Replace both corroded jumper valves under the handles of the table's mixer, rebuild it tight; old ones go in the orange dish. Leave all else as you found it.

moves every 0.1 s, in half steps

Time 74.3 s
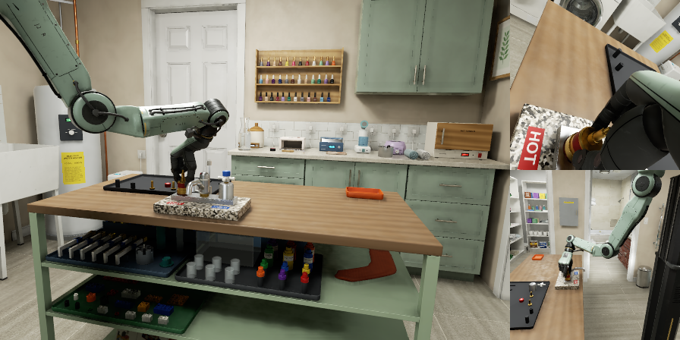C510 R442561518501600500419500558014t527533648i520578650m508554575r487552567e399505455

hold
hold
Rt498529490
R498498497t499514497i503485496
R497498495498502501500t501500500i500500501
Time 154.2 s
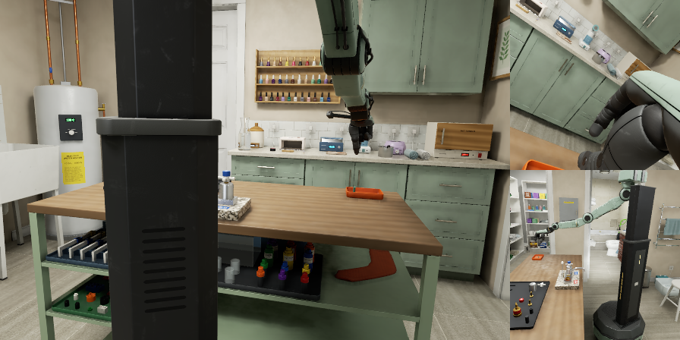C510 R602534572515594531541466584012t519535649i521578650m508553590r487548580e553467450

hold
hold
R504498482498502500500
R507496464498504502500
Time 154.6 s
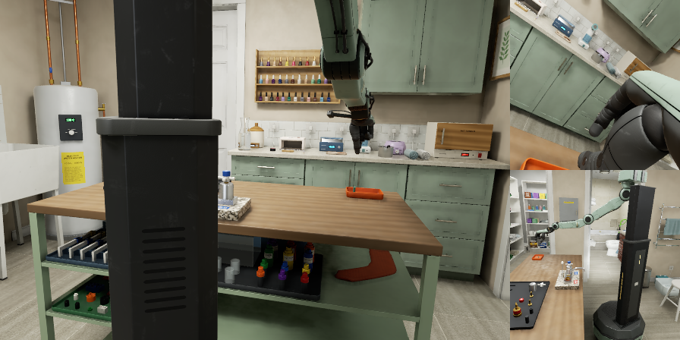C510 R602534570515594530542467584012t519535649i521578650m508553590r487548580e553469449

R510496451496506504500
R511490441496508504500
R512492435496508504500
R515494425494510503500
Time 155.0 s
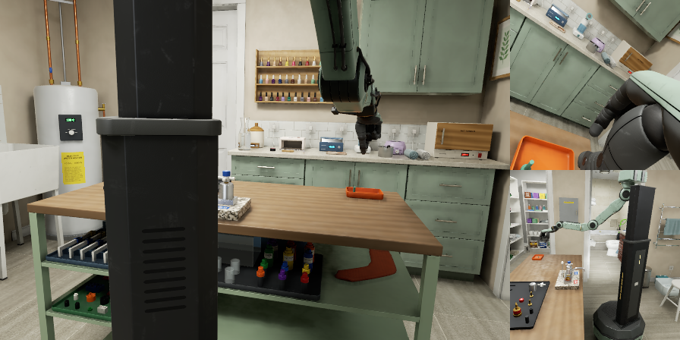C510 R605532556514595526548470583012t519535649i521578650m508553590r487548580e550483438

R518492413492510503500
R520490405490512505500
R523488400490514505500
R523488396492514505500
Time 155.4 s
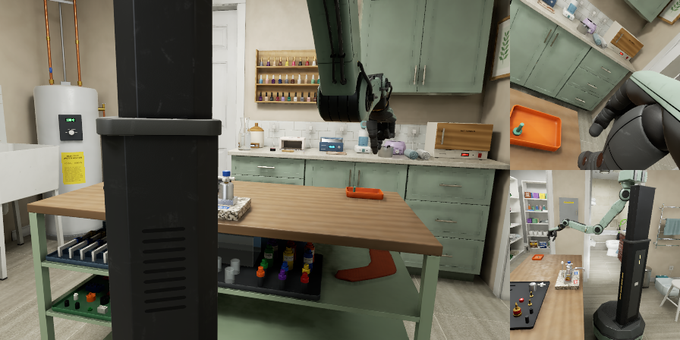C510 R609529535513597519556477579012t519535649i521578650m508553590r487548580e548494425

R523492394491512507500
R523490396489512507500
R523490398489514507500
R523490396489514507500
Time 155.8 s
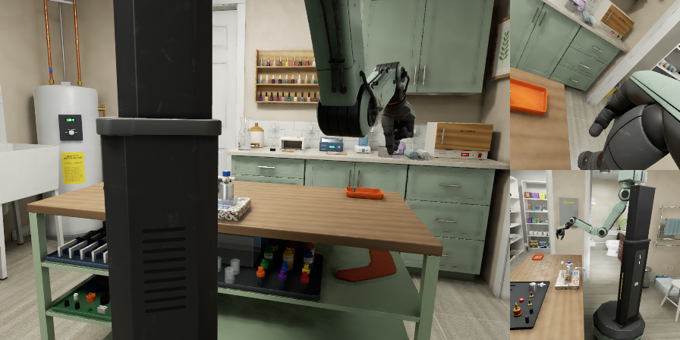C510 R614527512510599512565484574012t519535649i521578650m508553590r487548580e547501412

R523490394489512507500
R523490396491512507500
R523490396491514507500
R523490396491514509500
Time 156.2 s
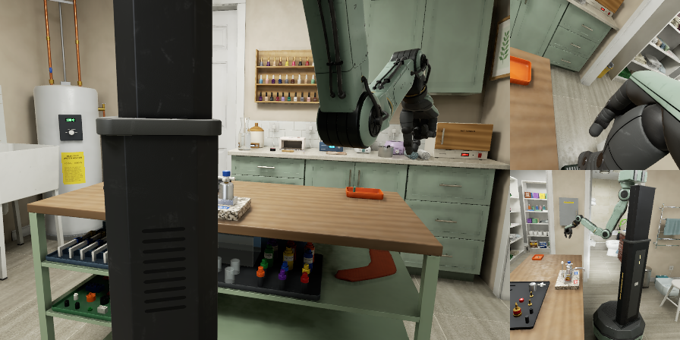C510 R618525489506600506573492568012t519535649i521578650m508553590r487548580e545505402

R523490396491514509500
R522490404491512507500
R519492415491510507500
R515494441494508505500
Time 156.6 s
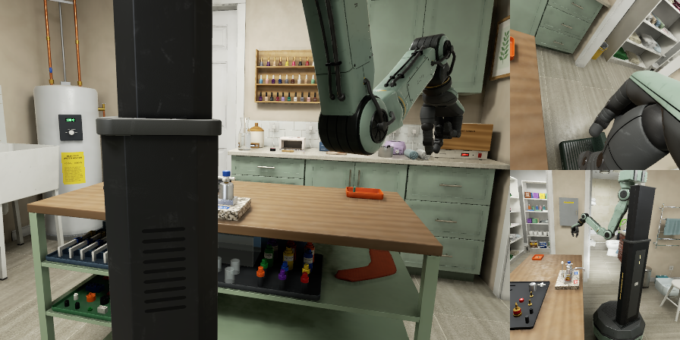C510 R622523469501600501578499562012t519535649i521578650m508553590r487548580e545507395

R508498473
hold
hold
hold
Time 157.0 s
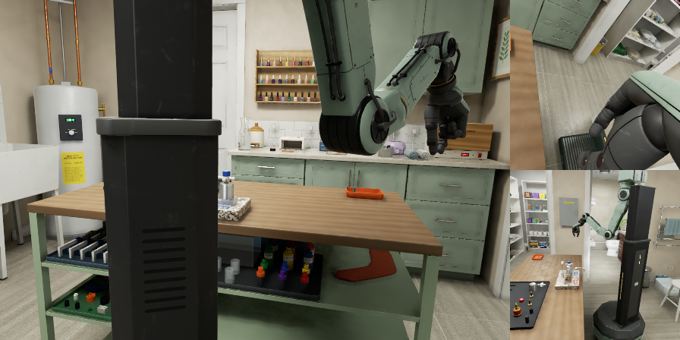C510 R623523467500600500579500561012t519535649i521578650m508553590r487548580e546507394

R500500500
B499500499
B495500495
B489500489
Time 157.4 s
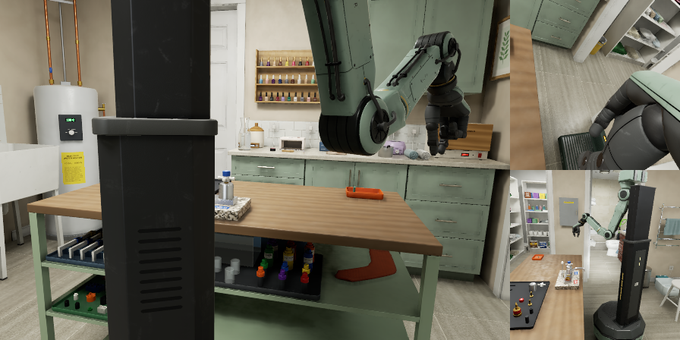C510 R623523465500600500580500561012t519535649i521578650m508553590r487548580e545507394

B483500482
B477500477
B472501472
R498500498 B466501466
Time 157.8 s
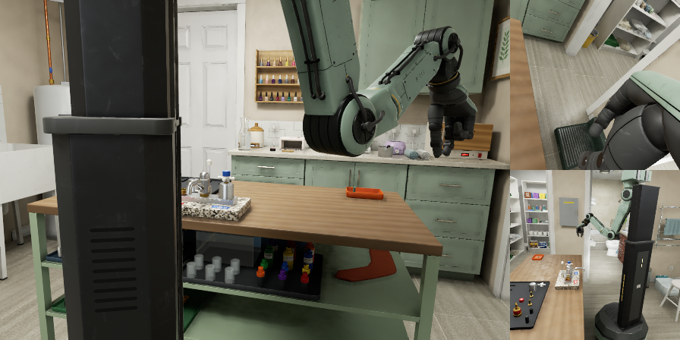C510 R620523453500600500584500554012t519535649i521578650m508553590r487548580e538507389

R500500498 B461501462
B457502458
B453502452
R498498498 B449502450
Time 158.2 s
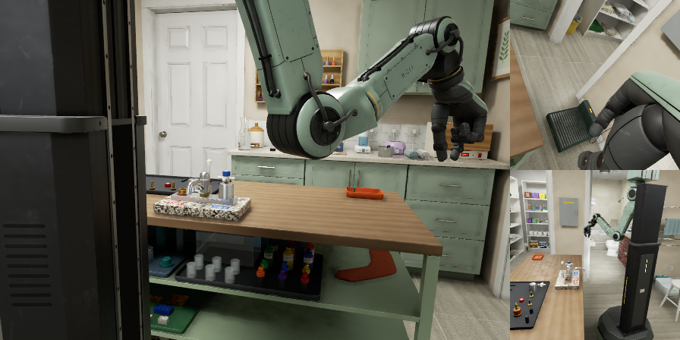C510 R611523432500600500591500542012t519535649i521578650m508553590r487548580e522507380

B446503447
B443503442
B440503441
B438504439
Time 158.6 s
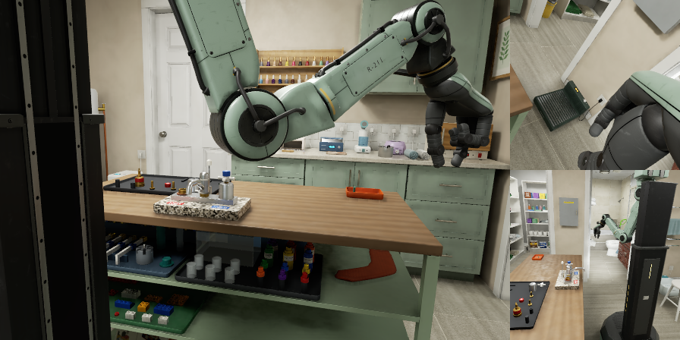C510 R596523407500600500597500526012t519535649i521578650m508553590r487548580e499507372

B437504437
R500500500 B436504437
B435504437
B435504436
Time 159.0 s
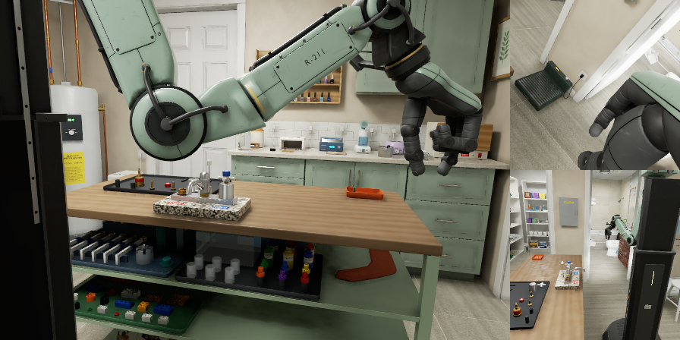C510 R574523382500600500600500506012t519535649i521578650m508553590r487548580e472507367

B436504437
B437504437
B438504439
B441504442
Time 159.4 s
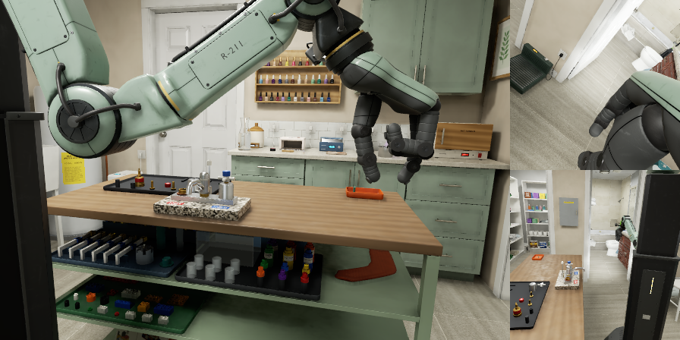C510 R548523363500600500599500487012t519535649i521578650m508553590r487548580e446507368

R501500502 B443503445
B446503449
B450503451
B454503454
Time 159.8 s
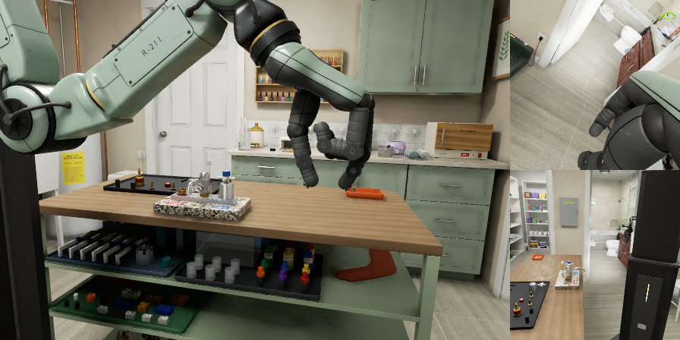C510 R524522352500600500596500471012t519535649i521578650m508553590r487548580e423507373

B458502460
R503502500 B463502465
B468502469
B474501475
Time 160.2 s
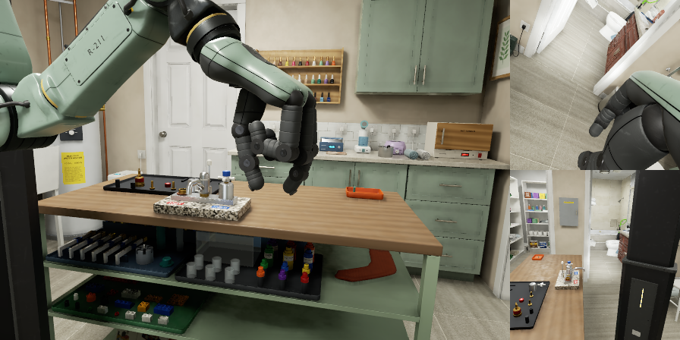C510 R507522346500600500592500460012t519535649i521578650m508553590r487548580e408507378

R502500501 B479501482
B484501486
R503502499 B490501491
hold
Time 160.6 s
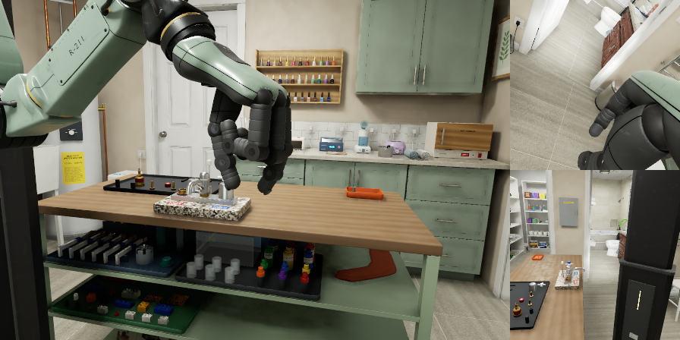C510 R501522346500600500590500457012t519535649i521578650m508553590r487548580e402507382

B500501499
B500501502
B500501506
B500501512
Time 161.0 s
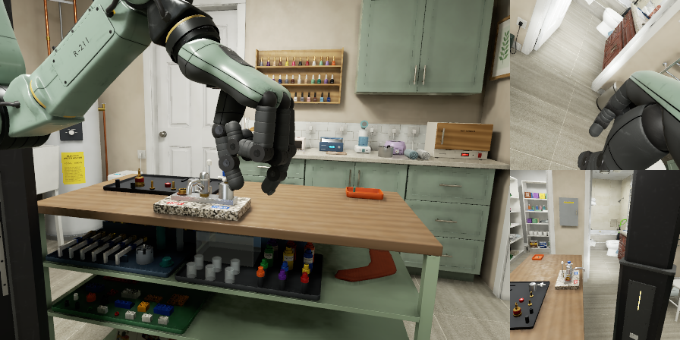C510 R502523348500600500591500459012t519535649i521578650m508553590r487548580e402507383

B500501516
B500501521
R502500501 B500501525
B500501528
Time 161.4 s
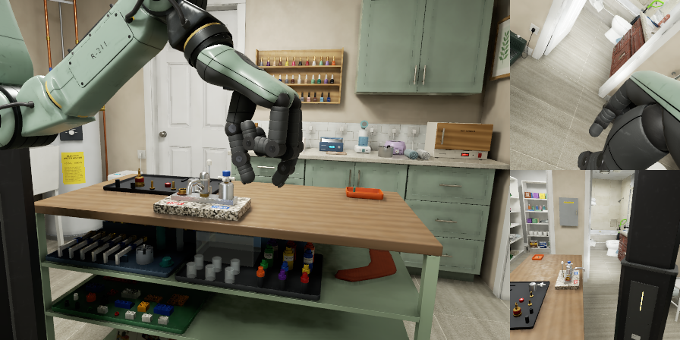C510 R505523357500600500593500464012t519535649i521578650m508553590r487548580e404507385

B500501531
R499500502 B500501535
B500501539
B500501542
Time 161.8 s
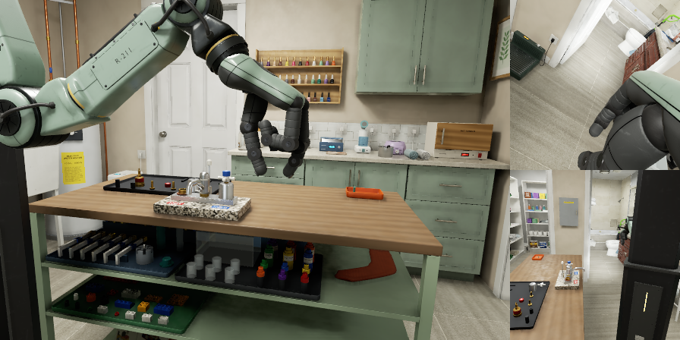C510 R511523375500600500597500476012t519535649i521578650m508553590r487548580e406507390

R501500501 B499501546
B499501548
B500501552
B500501554
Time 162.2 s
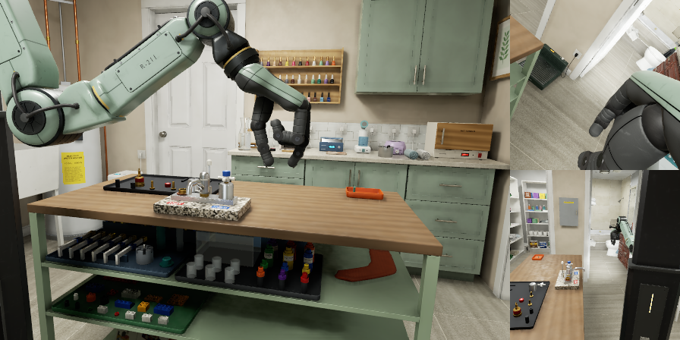C510 R514523400500600500600500491012t519535649i521578650m508553590r487548580e408507398

B499501555
R500500500 B499501558
B499501562
B499501564
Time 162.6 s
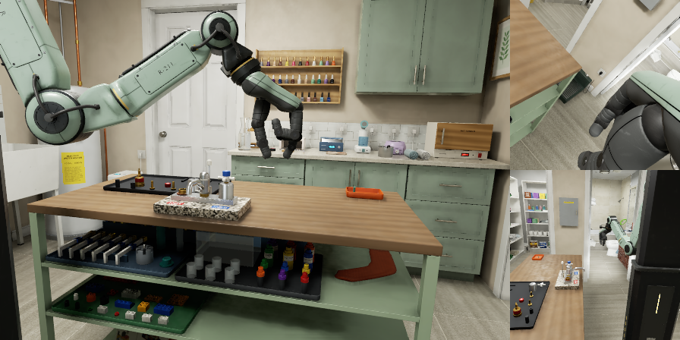C510 R513523428500600500600500509012t519535649i521578650m508553590r487548580e410507407

B499501565
B499501566
R500500500 B499501567
B499501569
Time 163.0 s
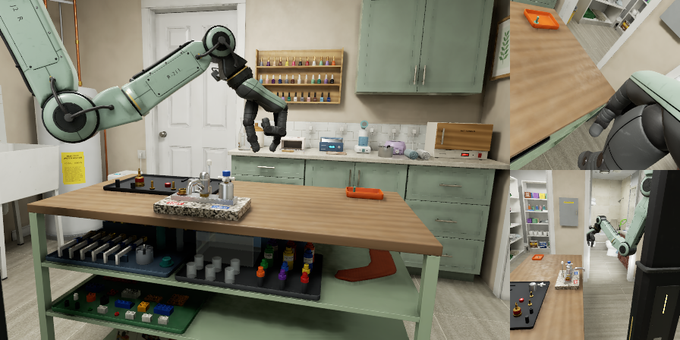C510 R506523460500600500596500529012t519535649i521578650m508553590r487548580e409507418

B499501570
B499501571
B499501571
B499501571
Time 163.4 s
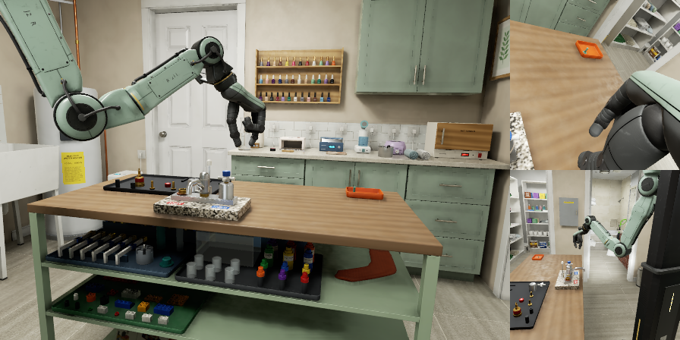C510 R494523487500600500588500547012t519535649i521578650m508553590r487548580e406507429

B499501571
B499501571
B499501571
B500501570
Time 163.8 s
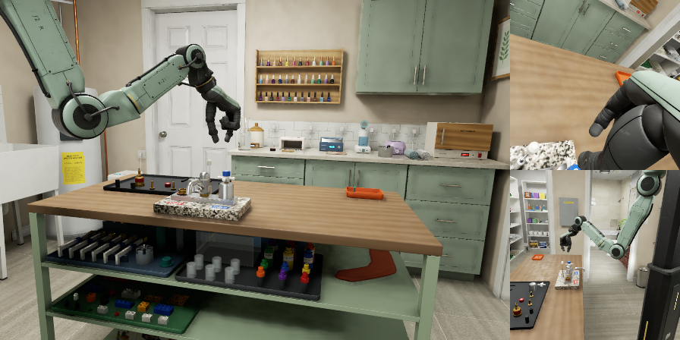C510 R471523518500600500574500567012t519535649i521578650m508553590r487548580e400507439

B500502570
B499502568
B498502567
B499502566
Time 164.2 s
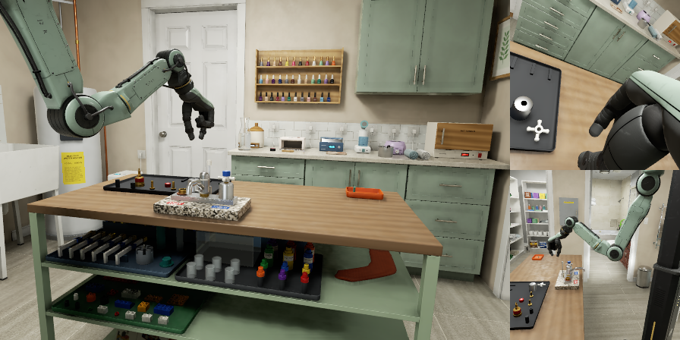C510 R446523540500600500559500581012t519535649i521578650m508553590r487548580e393507448

B499502565
B499502562
B499502560
B499502558
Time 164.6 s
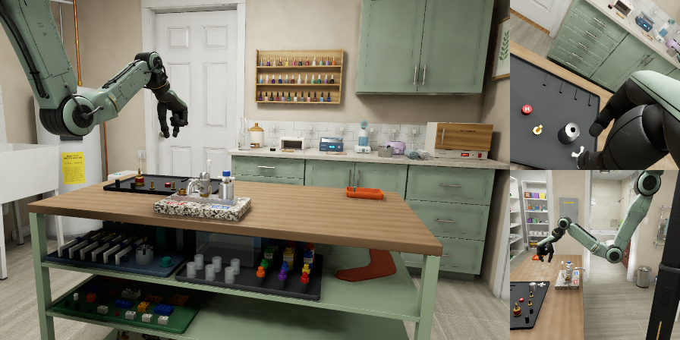C510 R420523555500600500542500591012t519535649i521578650m508553590r487548580e385507454

B499502555
B499502553
B499502551
B499502547
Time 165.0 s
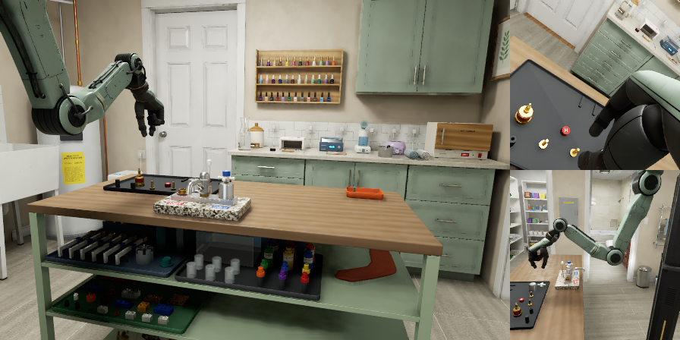C510 R396523563500600500527500596012t519535649i521578650m508553590r487548580e378507459

B498502544
R501500499 B498502541
B498502539
B498502535
